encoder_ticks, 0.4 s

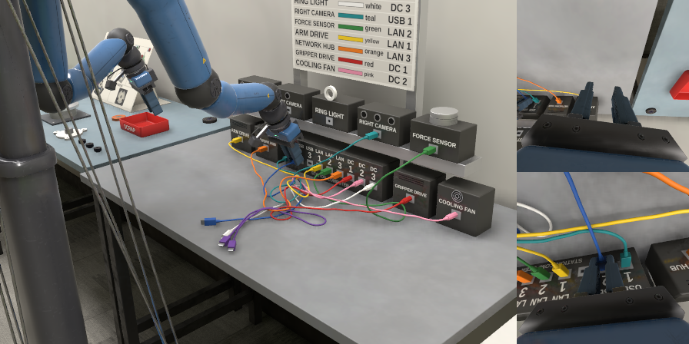R joints -21 20 58 -11 -55 26, 610 -49 50, 43 0 -90, 0 100 0, 15. L joints 29 -13 121 13 -93 -39, 392 328 175, 33 -8 -94, 22 97 0, 34. Torso joints 835. Base. Camera -462 -1209 654, 58 72 -38, 76 -64 -5
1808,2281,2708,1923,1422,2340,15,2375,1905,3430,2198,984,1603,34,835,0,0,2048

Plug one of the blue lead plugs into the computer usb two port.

1807,2273,2726,1924,1412,2339,34,2377,1902,3432,2199,985,1602,34,835,0,0,2048
